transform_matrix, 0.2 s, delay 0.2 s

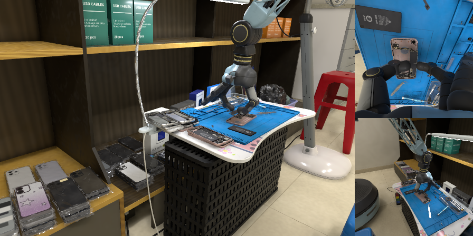R 799 79 36, 5 2 -100, 65 76 5, 11, tips 0 -20 158, 30 121 161, 0 15 160, -30 120 161. Camera -127 329 338, 94 -4 -34, -3 -100 3
matrix: -0.757 0.652 0.051 0.799 0.653 0.757 0.017 0.079 -0.027 0.046 -0.999 0.036; gripper: 0.011; thumb: 0.000 -0.020 0.158; index: 0.030 0.121 0.161; middle: 0.000 0.015 0.160; ring: -0.030 0.120 0.161

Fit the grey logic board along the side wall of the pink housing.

matrix: -0.771 0.634 0.052 0.798 0.635 0.772 0.011 0.079 -0.033 0.041 -0.999 0.021; gripper: 0.009; thumb: 0.000 -0.019 0.158; index: 0.030 0.122 0.159; middle: 0.000 0.013 0.159; ring: -0.030 0.122 0.159
